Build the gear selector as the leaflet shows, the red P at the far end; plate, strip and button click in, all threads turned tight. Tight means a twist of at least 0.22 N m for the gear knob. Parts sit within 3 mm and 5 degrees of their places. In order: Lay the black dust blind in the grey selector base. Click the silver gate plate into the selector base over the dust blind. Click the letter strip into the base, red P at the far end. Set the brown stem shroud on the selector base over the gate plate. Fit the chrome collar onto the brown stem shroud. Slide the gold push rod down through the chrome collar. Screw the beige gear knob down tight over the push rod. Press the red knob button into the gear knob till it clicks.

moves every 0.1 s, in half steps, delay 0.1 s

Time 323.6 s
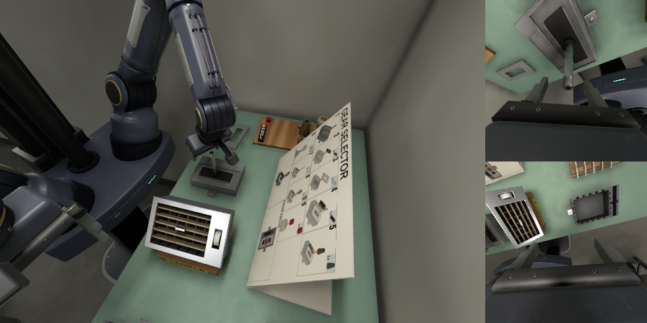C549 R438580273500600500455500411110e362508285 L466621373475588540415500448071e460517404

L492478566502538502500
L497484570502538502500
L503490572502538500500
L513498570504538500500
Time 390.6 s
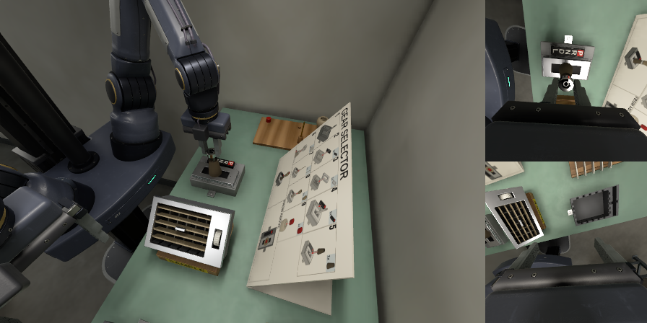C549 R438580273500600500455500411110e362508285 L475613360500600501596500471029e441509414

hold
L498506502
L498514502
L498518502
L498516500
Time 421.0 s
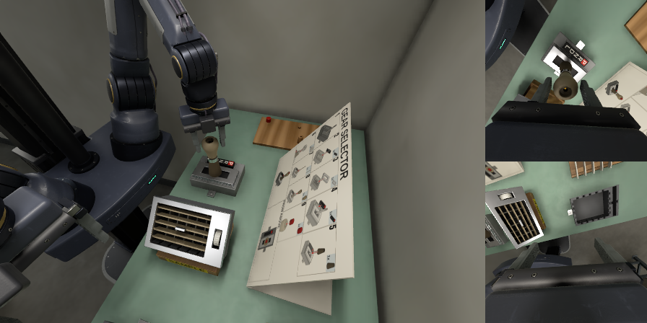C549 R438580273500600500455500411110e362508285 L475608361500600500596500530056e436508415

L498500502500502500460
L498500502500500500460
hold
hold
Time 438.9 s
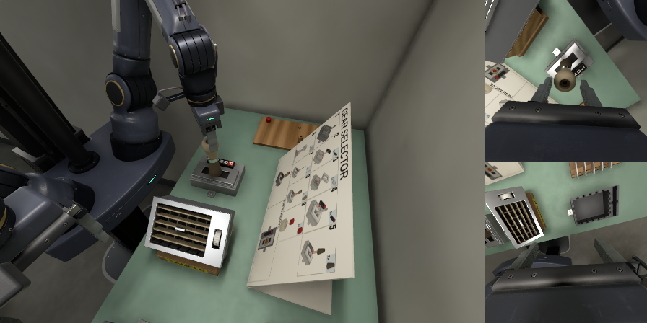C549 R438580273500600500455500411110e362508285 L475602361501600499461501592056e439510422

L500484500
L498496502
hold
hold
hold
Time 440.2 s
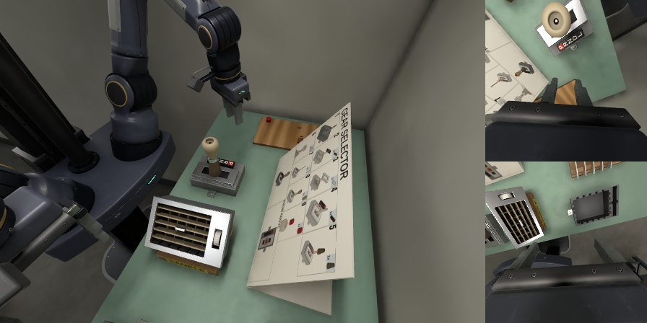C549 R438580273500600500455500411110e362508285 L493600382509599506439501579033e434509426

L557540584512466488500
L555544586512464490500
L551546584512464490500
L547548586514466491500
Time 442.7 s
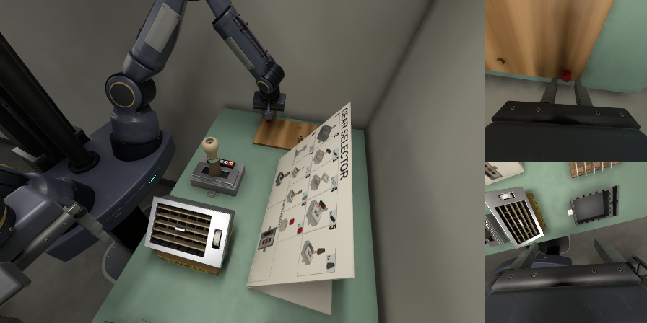C549 R438580273500600500455500411110e362508285 L522640436508591540402500520033e468526421

hold
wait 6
L498498498500500500467
hold
hold
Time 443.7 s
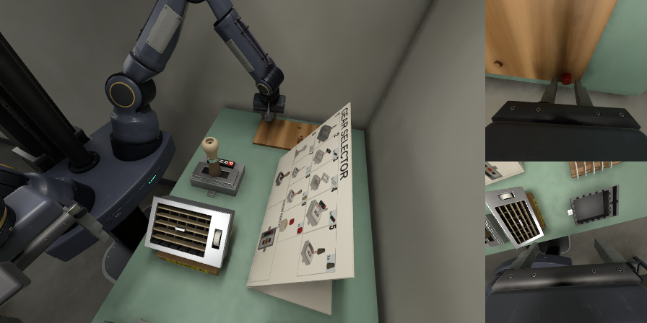C549 R438580273500600500455500411110e362508285 L522641436508591540402500520033e469526421

hold
hold
hold
L498488500
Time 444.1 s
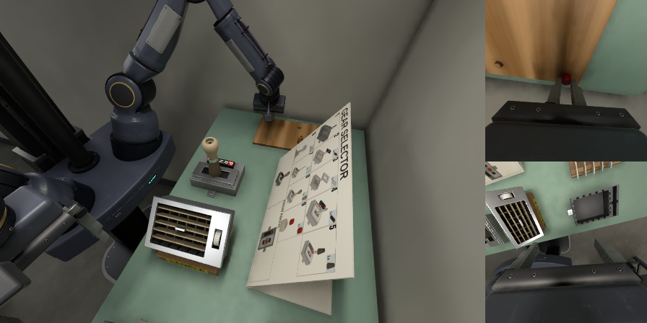C549 R438580273500600500455500411110e362508285 L522641435508591540402500520018e469526421

L496468500
L489446486
L477430469
L464424447
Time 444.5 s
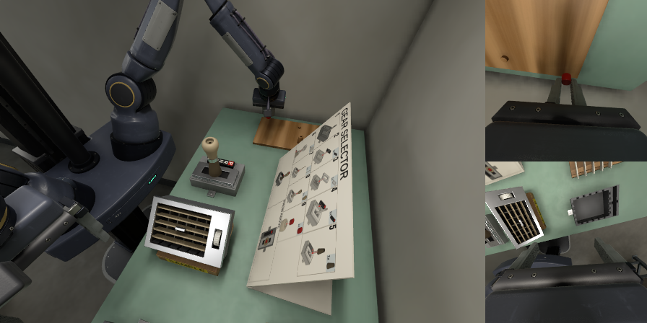C549 R438580273500600500455500411110e362508285 L520632433508591540402500520018e463521421

L458426436
L453432428502502500500
L453436424
L451438422500502500500
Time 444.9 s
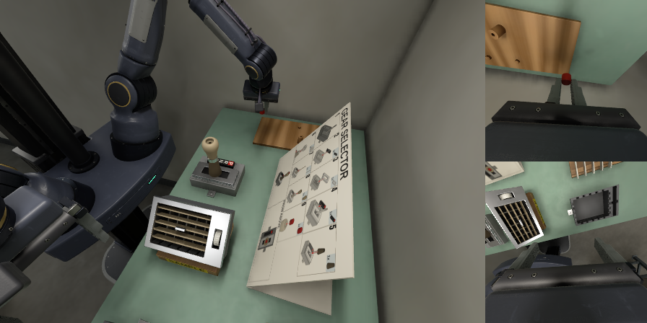C549 R438580273500600500455500411110e362508285 L513619420509591540402500521018e454516420

L453442422498502502500
L453444418500504502500
L453444416500504500500
L451446416500504500500
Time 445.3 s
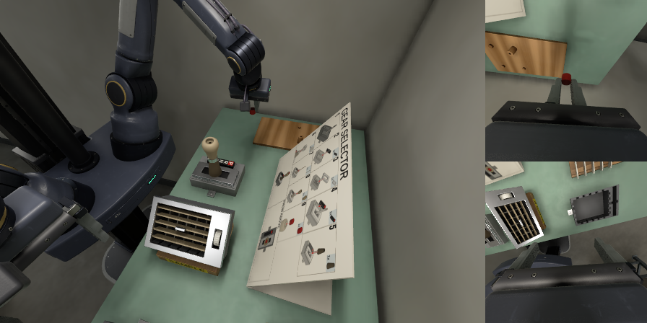C549 R438580273500600500455500411110e362508285 L504608404510591540403500523018e446511420

L451448414
L449454412500504502500
L449460414
L447466412500504500500
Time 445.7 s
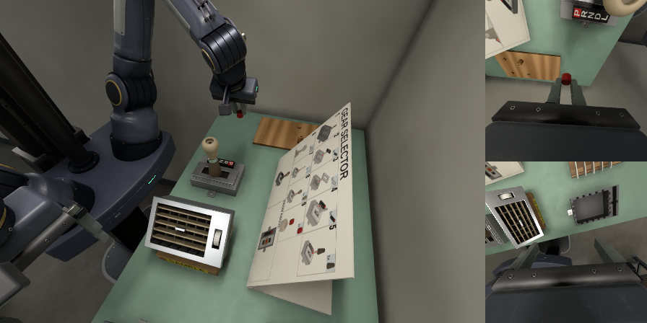C549 R438580273500600500455500411110e362508285 L494598386511591540403500526018e443510418

L443474410
L441488416498504500500
L441500426
L448510442
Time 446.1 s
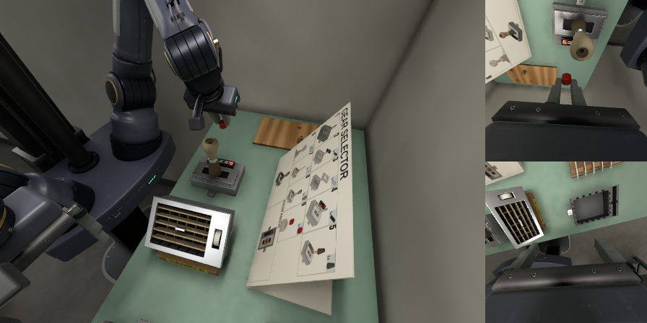C549 R438580273500600500455500411110e362508285 L482593368512591539404500528018e444510412

L461514461
L475510479e513506485
L488504490
L496500500
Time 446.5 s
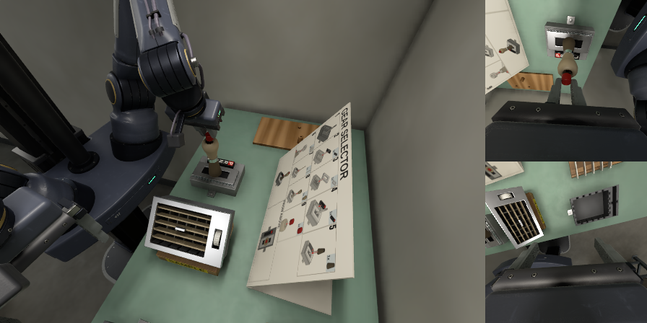C549 R438580273500600500455500411110e362508285 L475596361512591539404500528018e447510406

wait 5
L500500502
hold
hold
L498500502
hold
hold
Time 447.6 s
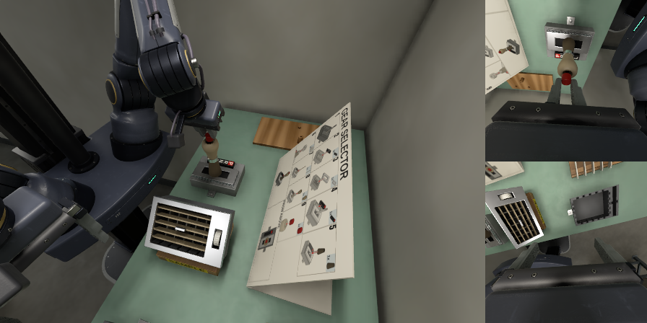C549 R438580273500600500455500411110e362508285 L475596361512591539404500528018e447510406

L498506502
L496514504500502502500
L496520504
L498520502500500500500
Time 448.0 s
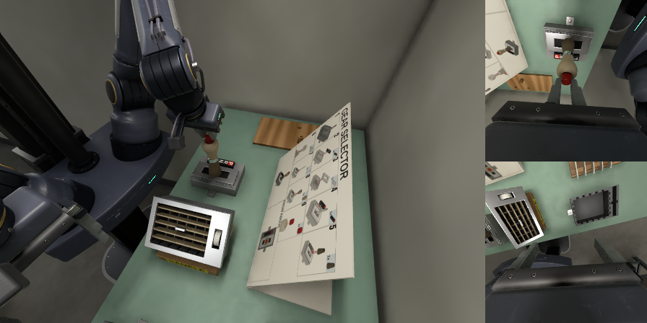C549 R438580273500600500455500411110e362508285 L475598361511591539404499529018e448511406

hold
hold
hold
L500512504
L500518506
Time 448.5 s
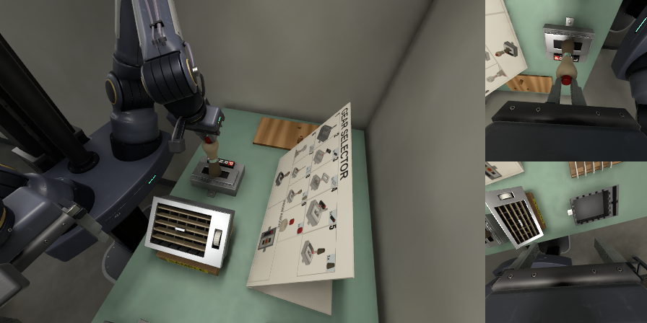C549 R438580273500600500455500411110e362508285 L475599361511591539404500528018e448511405

L500524506
L500530508
hold
L502498502500500500500
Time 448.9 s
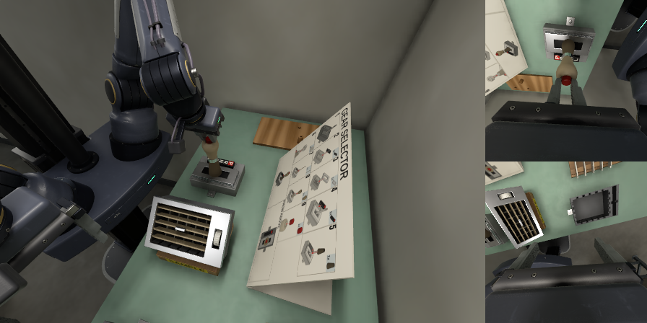C549 R438580273500600500455500411110e362508285 L475600361512591540404501528018e449511405

hold
hold
L500496502
hold
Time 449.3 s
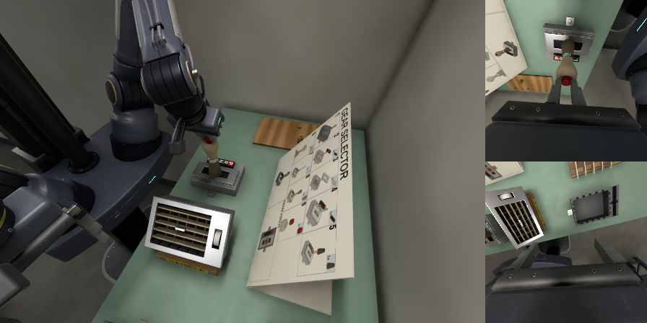C549 R438580273500600500455500411110e362508285 L475600361512591540404500528018e448511405

hold
L500494502
L500492500
hold
hold
L500492500500500500512
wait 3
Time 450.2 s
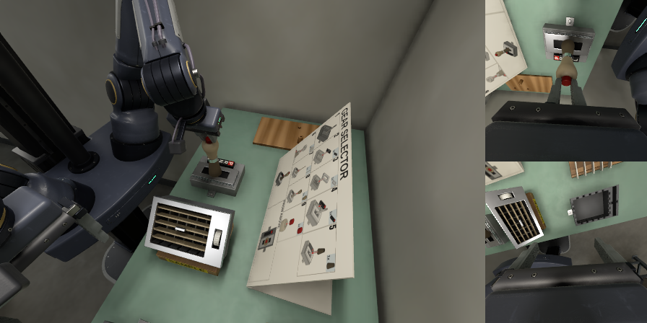C549 R438580273500600500455500411110e362508285 L475600361512591540404500528020e449511405

hold
hold
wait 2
L498476504500500500540
L500452508
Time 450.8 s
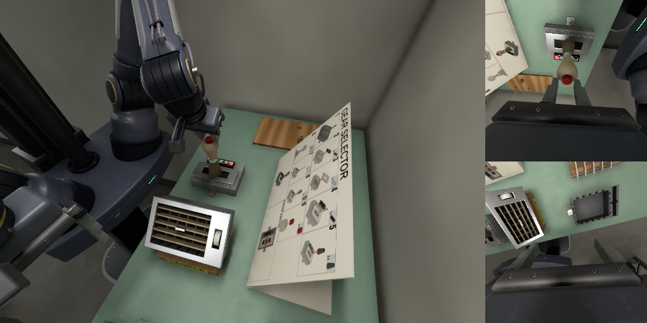C549 R438580273500600500455500411110e362508285 L475599361512591540404500528030e448511405

L509430524
L517422539
L526426553
L526440553
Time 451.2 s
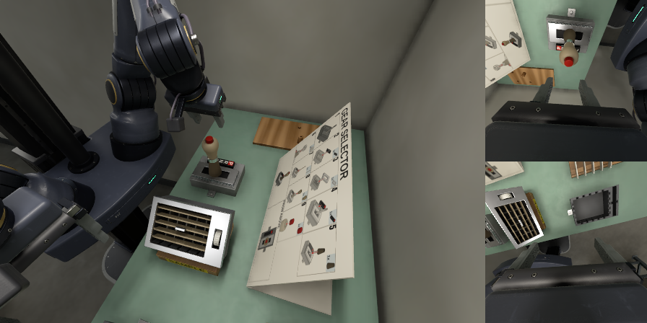C549 R438580273500600500455500411110e362508285 L477586365512591539404500528058e443509412

L520458543
L511470532
L505484516
hold
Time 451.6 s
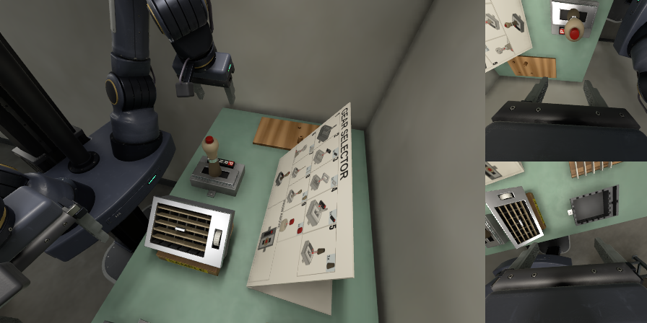C549 R438580273500600500455500411110e362508285 L482577374512591539404500528070e438508418

L498500502
hold
hold
hold
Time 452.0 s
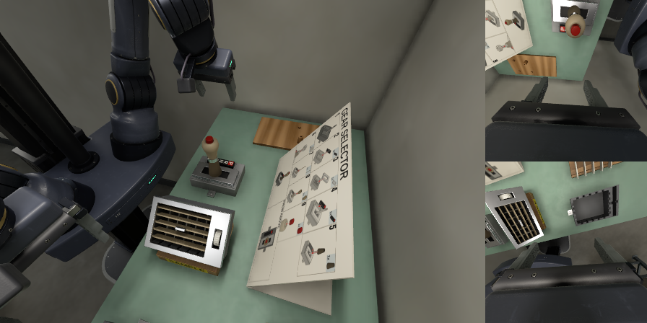C549 R438580273500600500455500411110e362508285 L482576374512591540404500528070e438508419

hold
hold
hold
hold
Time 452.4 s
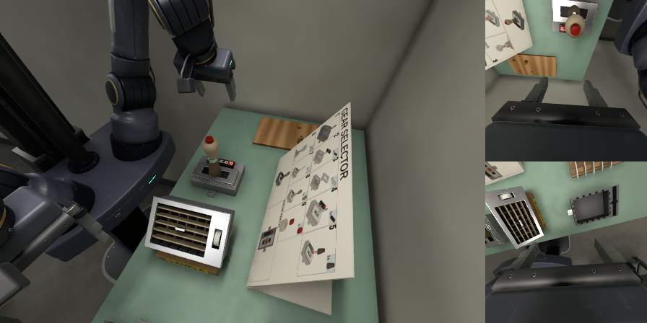C549 R438580273500600500455500411110e362508285 L482576374512591540404500528070e438508419

hold
hold
hold
hold
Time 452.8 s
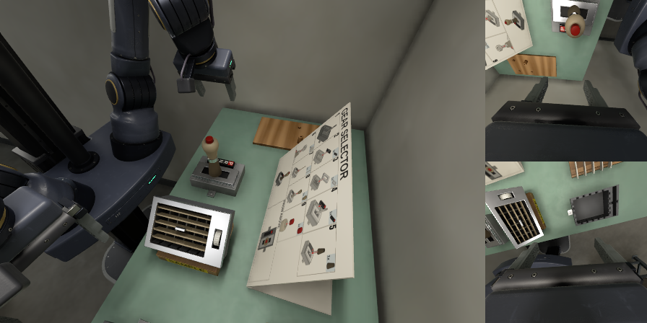C549 R438580273500600500455500411110e362508285 L482576374512591540404500528070e438508419

done
